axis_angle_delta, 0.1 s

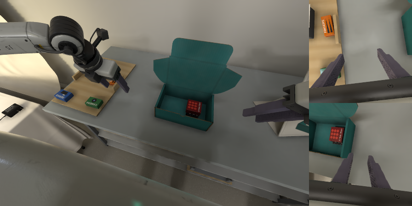R 429 -226 161, 31 30 -90, 2 -95 -31, 39. L 445 287 127, 36 -1 -93, -2 -100 0, 88. Base. Head 17 52. Camera 142 22 485, 59 18 -79, 29 -96 0

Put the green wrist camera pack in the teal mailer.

right position: 0.0 0.0 0.0; rotation: -0.94 -0.13 -0.31 0.1
left position: -1.5 5.1 -0.3; rotation: 0.40 0.48 0.78 0.8; gripper: 9.1
base: 0.0 0.0 0.0
head: -0.1 0.0
